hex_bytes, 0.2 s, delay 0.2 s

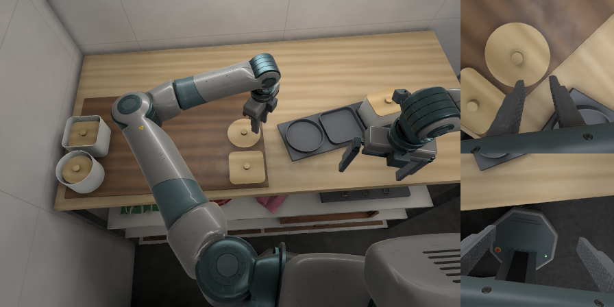R 327 698 282, 0 100 0, 98 0 -18, 128. L 66 852 516, 0 100 0, 57 0 82, 38. Base. Camera 922, -3 90 43, 100 4 0

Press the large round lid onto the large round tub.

8008008008008008000008497CE84F800800800B32800800800
